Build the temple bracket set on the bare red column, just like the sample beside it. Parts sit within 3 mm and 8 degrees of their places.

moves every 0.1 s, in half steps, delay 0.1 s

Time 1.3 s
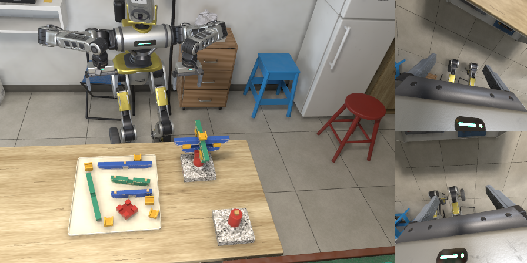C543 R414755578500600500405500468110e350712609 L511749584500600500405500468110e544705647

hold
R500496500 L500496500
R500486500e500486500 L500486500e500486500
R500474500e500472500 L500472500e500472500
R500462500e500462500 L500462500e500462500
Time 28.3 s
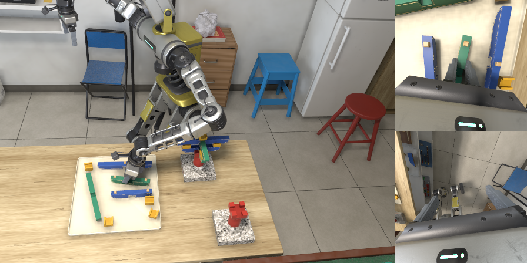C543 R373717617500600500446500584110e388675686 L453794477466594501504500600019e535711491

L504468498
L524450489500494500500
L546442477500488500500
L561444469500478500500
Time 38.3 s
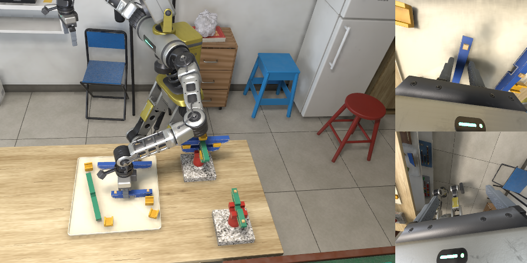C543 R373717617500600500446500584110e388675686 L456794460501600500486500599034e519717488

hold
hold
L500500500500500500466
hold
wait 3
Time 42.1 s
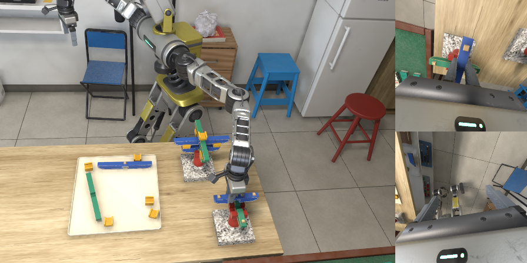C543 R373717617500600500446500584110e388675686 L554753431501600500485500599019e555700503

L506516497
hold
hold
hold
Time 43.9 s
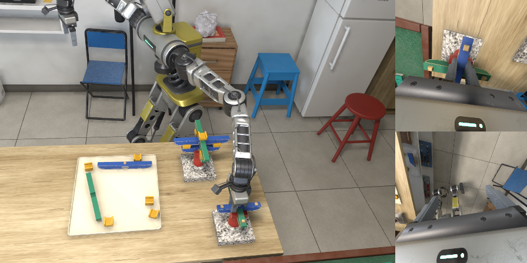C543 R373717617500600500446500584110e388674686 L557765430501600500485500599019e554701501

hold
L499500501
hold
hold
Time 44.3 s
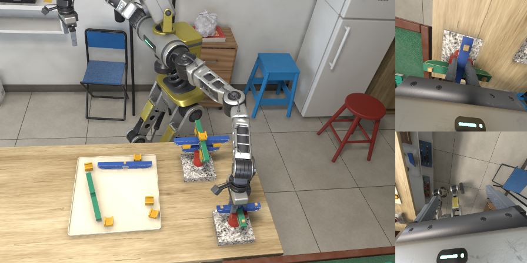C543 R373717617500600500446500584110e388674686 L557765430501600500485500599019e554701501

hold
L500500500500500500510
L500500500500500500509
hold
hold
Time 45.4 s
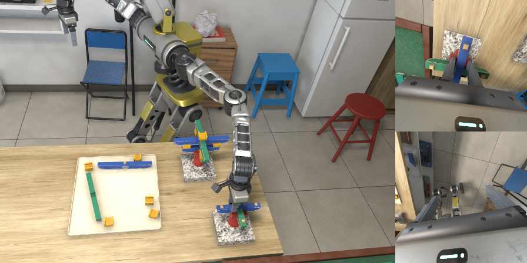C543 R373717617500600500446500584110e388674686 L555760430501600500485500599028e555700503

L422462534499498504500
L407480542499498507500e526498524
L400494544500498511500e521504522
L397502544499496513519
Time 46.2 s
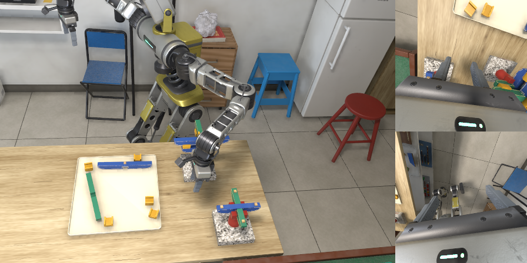C543 R373717617500600500446500584110e388674686 L518754446489599498481500598047e562699509

L398516542498496511500
L398518542499496513500
L401520542499498513500
L401520542498498511500
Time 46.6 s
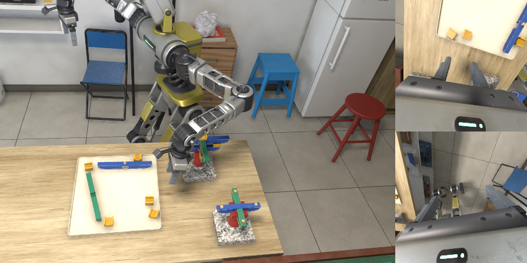C543 R373717617500600500446500584110e388675686 L496758456481598496478500598047e560699507

L400520541498496511500
L400522541498496511500
L401524542498498511500
L401524542496498513500
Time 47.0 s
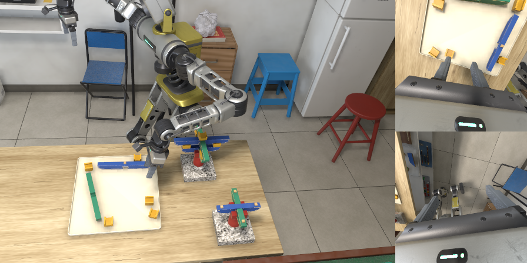C543 R373717617500600500446500584110e388675686 L474762465473596493476500597047e553701501

L403524541496496513500
L403524541498496511500
L401526542498498511500
L403528541498498511500
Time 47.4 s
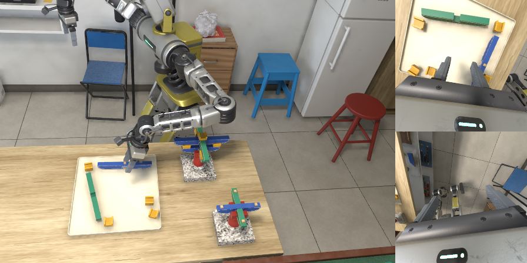C543 R373717617500600500446500584110e388675686 L453768474465593490474500597047e542705494

L403528541498496511500e427520473
L403530541495496512500e420522478
L404530539495496512500e417528484
L408536541498498509500e415530489
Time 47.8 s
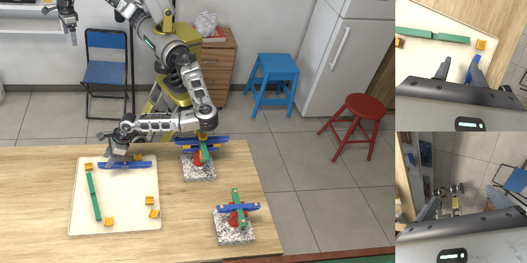C543 R373717617500600500446500584110e388674686 L431774483457590487472500596047e526710488

L415536536499498507500
L428538531
L455536519
L481530509499500501500
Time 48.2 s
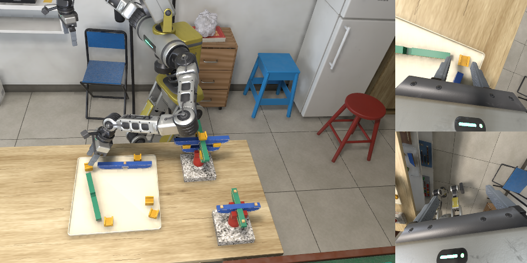C543 R373717617500600500446500584110e388674686 L413782491453587486470500595047e508717487

L496518502
hold
hold
hold
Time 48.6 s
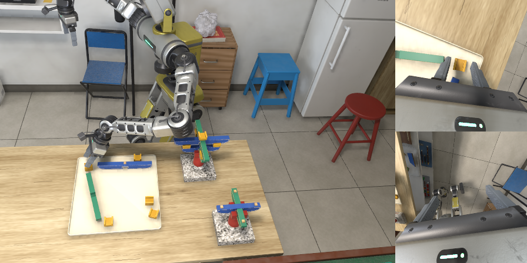C543 R373717617500600500446500584110e388674686 L411786492453587485470500595047e505720488

hold
L500500500
L500502500
L501514501
L503526503
L501536501
L500538500
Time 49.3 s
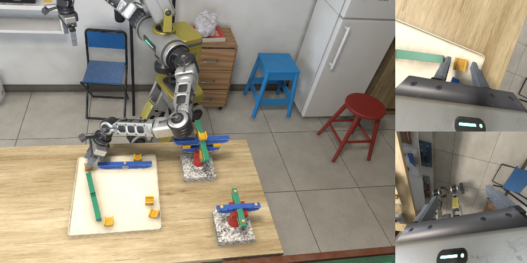C543 R373717617500600500446500584110e388674686 L411789492453587485470500595047e505721488

L501534501
L501522501
L500512500
L500504500500498500500
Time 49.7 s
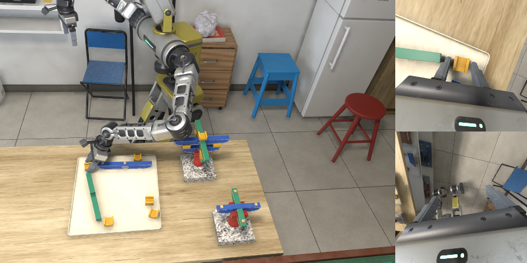C543 R373717617500600500446500584110e388674686 L411796493453587485470500596047e504724489

L500500500
hold
L500500500500500500460
L500500500500500500460
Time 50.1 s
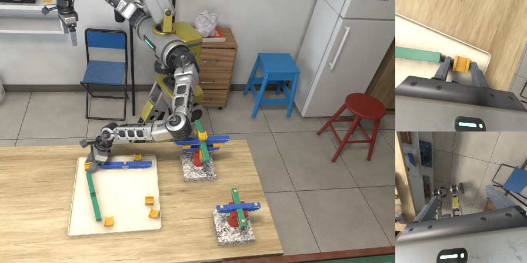C543 R373717617500600500446500584110e388674686 L411797492453587485470500595047e504724489

L500500500500500500460
L500500500500500500490
L500500500500500500490
L500500500500500500490
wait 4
L500484500
L503466497
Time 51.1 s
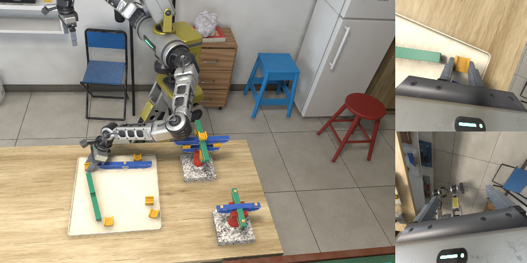C543 R373717617500600500446500584110e388674686 L411796493453587485470500595032e504724489

L518446489500498500500
L536434482500496500500e545460490
L558430469500490500500
L573438462500482500500
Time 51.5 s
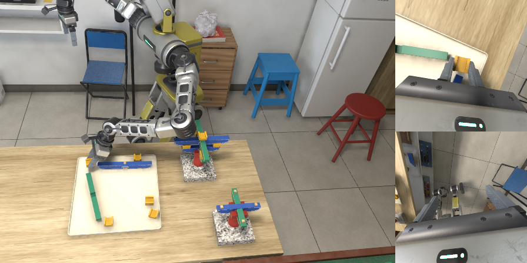C543 R373717617500600500446500584110e388675686 L415786490453587484468500595032e509719487

L580444457500478500500
L583450454500474500500
L587454453501474499500
L590456452500474500500
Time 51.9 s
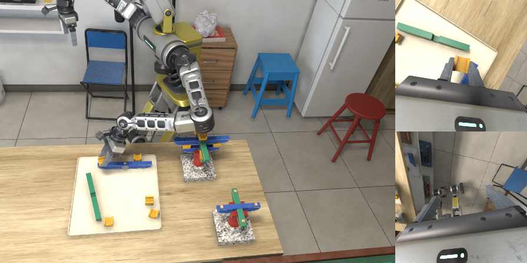C543 R373717617500600500446500584110e388675686 L432773481456587477453500589032e527711488

L590460452500472500500
L590462452500472500500
L590464452500474500500
L593466452500474500500
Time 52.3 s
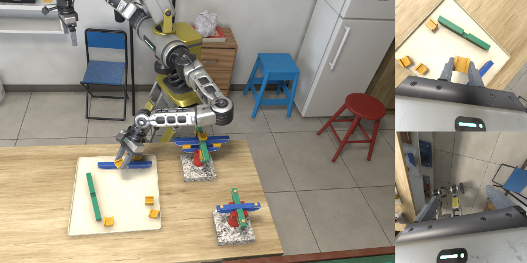C543 R373717617500600500446500584110e388675686 L452764471462587468436500577032e544705495

L593468452501474499500
L593468452501474499500
L594470451499472499500e550490543
L594472451499472499500
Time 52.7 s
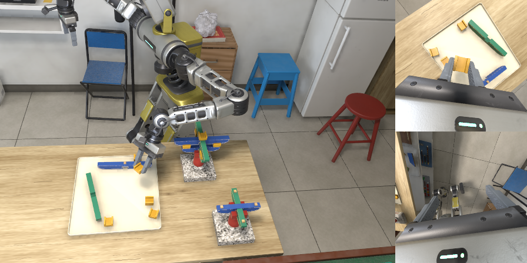C543 R373717617500600500446500584110e388675686 L472757461469587462423500563032e557700504

L594474451500474500500
L594476451500474500500
L597476451499472499500
L597478451499472499500
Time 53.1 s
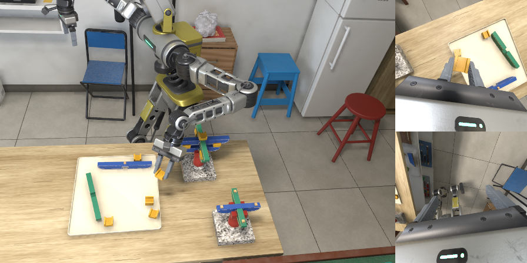C543 R373717617500600500446500584110e388674686 L493751450477587456411500546032e566698513

L597480451500474500500e518502525
L597480451500474500500
L597482454500474500500
L597486454499472499500
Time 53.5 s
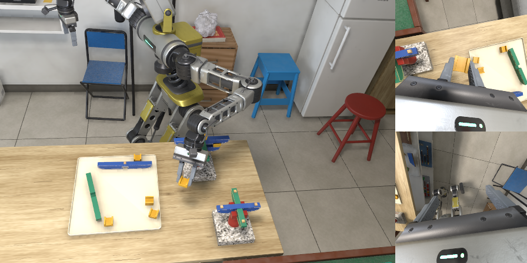C543 R373717617500600500446500584110e388675686 L516746438488587452403500525032e570697520

L597488451500472500500
L597492451500474500500
L599496452499474499500
L599502452499474499500e492506488
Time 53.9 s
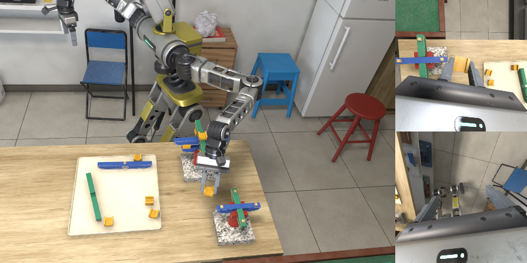C543 R373717617500600500446500584110e388674686 L538744427497587451400500505032e570696519

L597510451501474499500e486514479
L594520454500478500500
L579536461499484499500
L561548469499490499500
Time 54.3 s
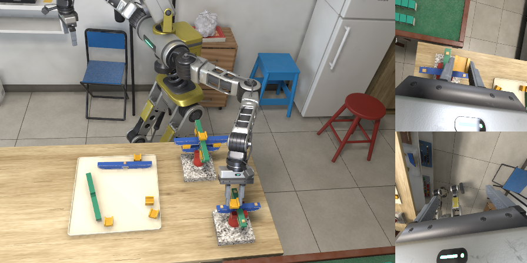C543 R373717617500600500446500584110e388674686 L556746418505587451401500489032e568698516

L533548482
L512538492
L503520500
hold
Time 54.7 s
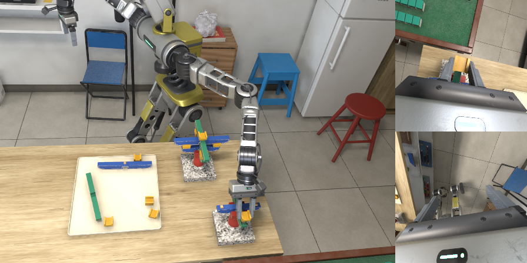C543 R373717617500600500446500584110e388674686 L565756414508587451401501485032e565701512

hold
hold
hold
L499504499
L499508499500498500500
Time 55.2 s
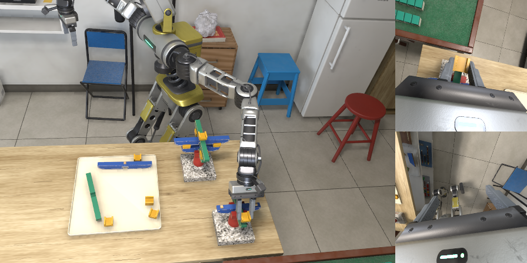C543 R373717617500600500446500584110e388674686 L565756414508587451401501485032e565701513

L499510499
L499510501
L500508500
L500508500
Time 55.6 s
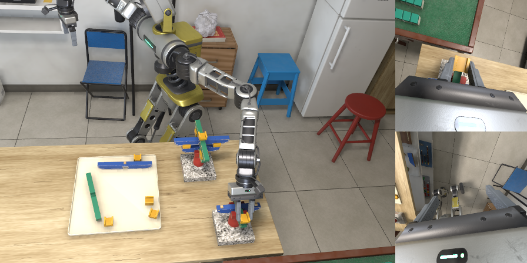C543 R373717617500600500446500584110e388674686 L565758414508587451401501484032e565701512

L500510500
L500508500
L500504500
hold
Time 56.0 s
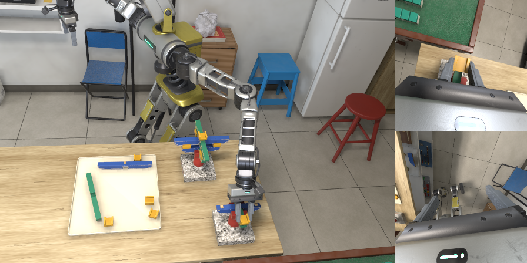C543 R373717617500600500446500584110e388674686 L565760414508587451401500484032e565701512

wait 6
L501502501
hold
hold
L500502500500500500510
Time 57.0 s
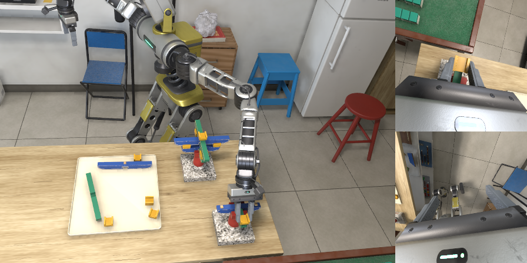C543 R373717617500600500446500584110e388674686 L565760414508587451401500484032e565701512

L500502500500500500509
hold
hold
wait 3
L500484500
